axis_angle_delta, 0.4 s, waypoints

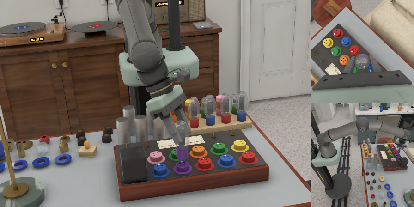R 792 -2 156, 27 32 -91, 76 -65 0, 42. Base. Camera 1767 -186 675, -91 11 -39, 15 99 -7

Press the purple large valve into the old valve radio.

position: 0.0 0.0 -1.3; rotation: 0.07 1.00 -0.02 0.4; gripper: 3.2
base: 0.0 0.0 0.0
